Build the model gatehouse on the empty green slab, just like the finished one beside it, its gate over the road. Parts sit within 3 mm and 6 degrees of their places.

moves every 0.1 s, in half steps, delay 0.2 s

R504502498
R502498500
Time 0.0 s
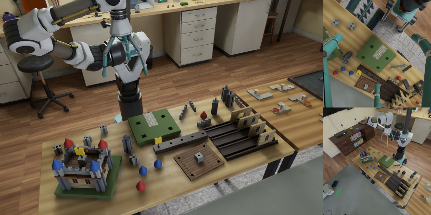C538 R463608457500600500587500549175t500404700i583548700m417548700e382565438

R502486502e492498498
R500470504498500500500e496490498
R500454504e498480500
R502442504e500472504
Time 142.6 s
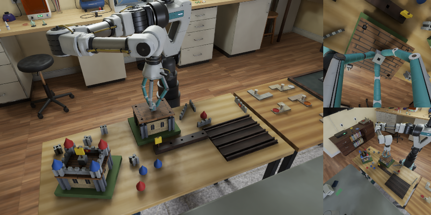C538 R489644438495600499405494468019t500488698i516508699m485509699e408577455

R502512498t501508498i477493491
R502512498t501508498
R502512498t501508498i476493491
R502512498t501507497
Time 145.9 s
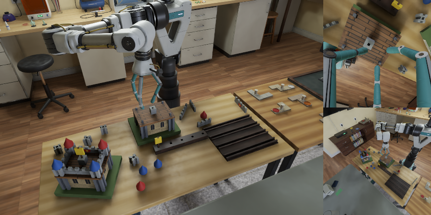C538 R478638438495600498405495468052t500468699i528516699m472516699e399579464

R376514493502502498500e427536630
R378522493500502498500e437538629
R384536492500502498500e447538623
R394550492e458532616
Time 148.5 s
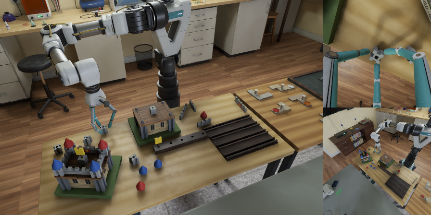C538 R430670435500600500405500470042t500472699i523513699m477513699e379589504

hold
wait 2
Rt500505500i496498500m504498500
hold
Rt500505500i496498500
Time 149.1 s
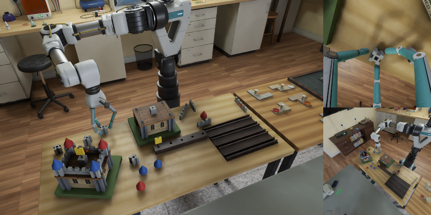C538 R430671435500600500405500470044t500471700i524514699m475514699e379589504

Rt500505500i496498500m504498500
Rt500505500i496498500m504498500
Rt500505500i496498500
Rt500505500i501500500m499500500
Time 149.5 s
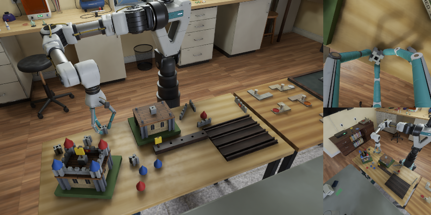C538 R430671435500600500405500470032t500478699i520511699m480512699e379589504

Rt500503499i496498499m504498499
Rt500506498i490494497m510494497
Rt500508497i484491495m516491495
R502494500t500508497
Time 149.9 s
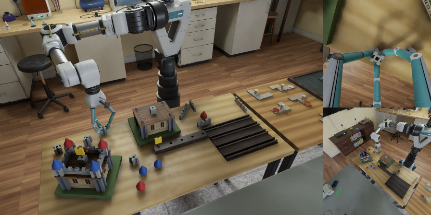C538 R430671435500600500405500470028t500483699i519511700m480511699e379589504

R504480500t500508497i486493495m514494495e495512528
R506462498
R508444496
R516428495502498500500
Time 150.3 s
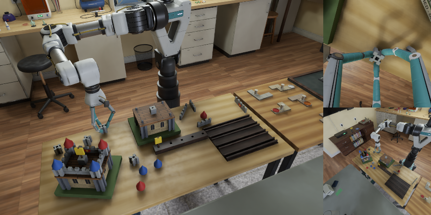C538 R430669435500600500405500470024t500485698i518508699m482509699e379589504

R528414492
R547408486e505496476
R569408480500498500500e513496453
R592416473
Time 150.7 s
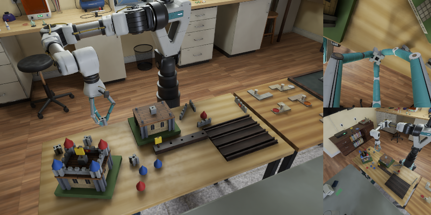C538 R433656435501600500405501469024t500485698i518508699m482509699e379588502

R608430470500496502500
R616448466
R620464466
R614478468500498500500
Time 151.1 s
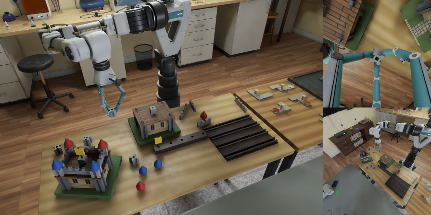C538 R448642430500600500405500468024t500485698i518508699m482509699e384586488

R606486470
R594494473500498498500
R579502476500498498500
R561512483
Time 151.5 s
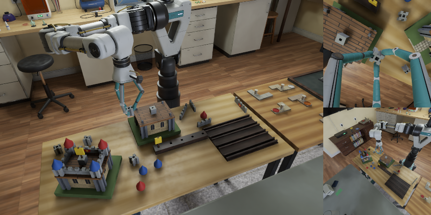C538 R467638425499600500406499467024t500485698i518508699m482509699e394580471

R539524488i485495495
R520526493
hold
hold
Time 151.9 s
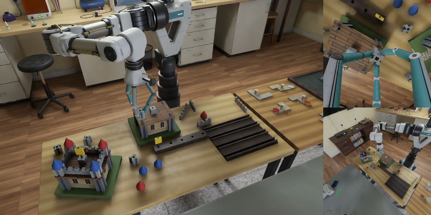C538 R477640422500600500406500466024t500485698i518509699m482509699e401578462

hold
hold
R504504500498498502500
R506508500496496508500
R508512500493496510500
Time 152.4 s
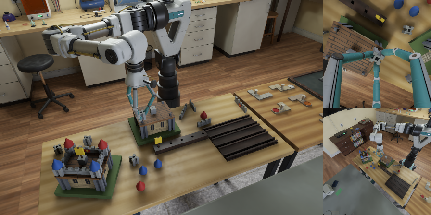C538 R477641422500600500406500466024t500485698i517509699m482509699e401579462

R508512500496496508500
R504510500
R502508498
R502506498
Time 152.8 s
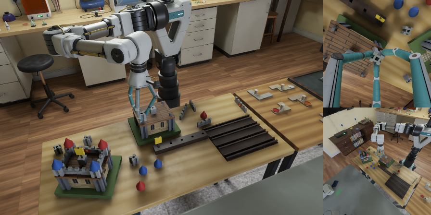C538 R477643422496600497407495464024t500485698i517509699m482509699e403578460

R502506498
R504506498
R502508500
R504508498
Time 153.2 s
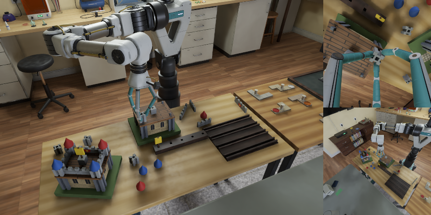C538 R477643422496600497407495464024t500485698i517509699m482509699e403579460

R502510498
R504510498
R502512500
R502512500
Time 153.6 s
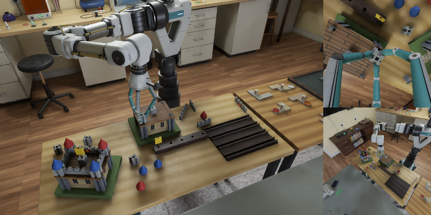C538 R477645422496600497407495464024t500485698i517509699m482509699e403579460

R502510500
hold
R504506498t500505499m515495496
hold
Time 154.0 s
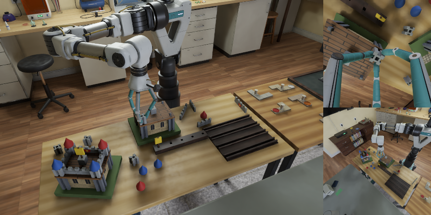C538 R477646422496600497407495464024t500485698i517509699m482509699e403579461

hold
Rt500504499i487495496m513496496
Rt500502499i495498498m505498498
Rt500499500i501500500m499500500
Ri501501500
Rt500498500i501501500m499501500
Rt500497500i502501500m498501500
Rt500494500i504502500m496503500
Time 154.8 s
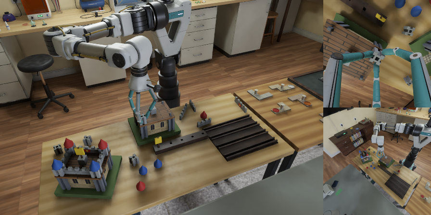C538 R477646422496600497407495464027t500485698i519510699m480509699e403579460

Rt500484501i508505500m492506500
Rt500485501i507505500
R502502500t500490501i505504500m496504500
Rt500498501
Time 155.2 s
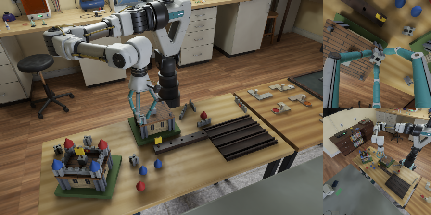C538 R477647422496600497407495464038t500477698i523512699m476512699e403579460

R502490500
R504474500
R494456498
R478448495
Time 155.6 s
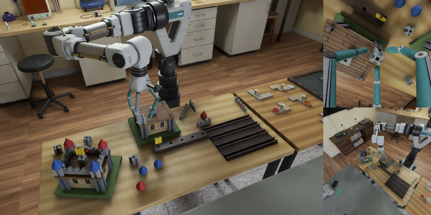C538 R477646422496600497407495464052t500468699i528516699m472516699e403579460

R447458489
R419474484500498500500
R391490480
R377498477502496500500
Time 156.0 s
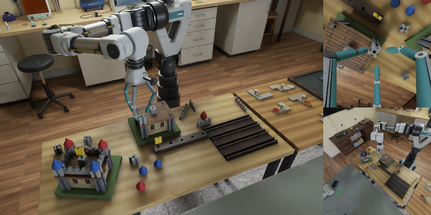C538 R474638421496600497407495463052t500468699i528516699m472516699e401578463

R369502477
R367502477502496498500
R365502475
R365502477500496498500
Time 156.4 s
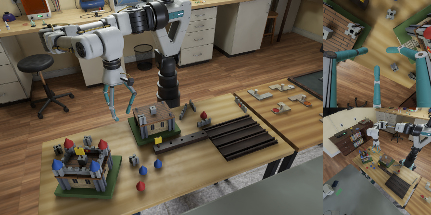C538 R453637418497600498408496462052t500468699i528516699m472516699e391581474

R365502475500496500500
R367504477502496500500
R367510477502496500500
R369518477502496500500
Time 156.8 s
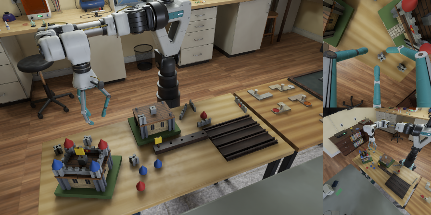C538 R430637414499600498409498460052t500468699i528516699m472516699e385583486

R373532477500496500500
R379548477500496500500
R395564480
R415576483500498500500
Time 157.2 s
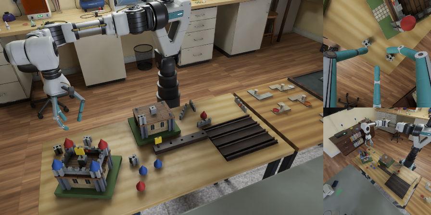C538 R407639410500600500409500457052t500468699i528516699m472516699e382583492

R441582489
R462582492
R482574497500498502500
R492564498
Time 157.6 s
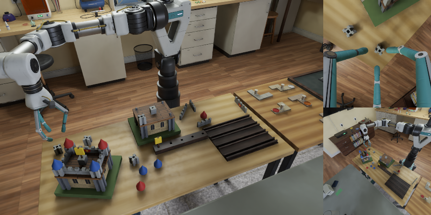C538 R390651407501600500410501456052t500468699i528516699m472516699e381582494

R500544498
hold
hold
hold
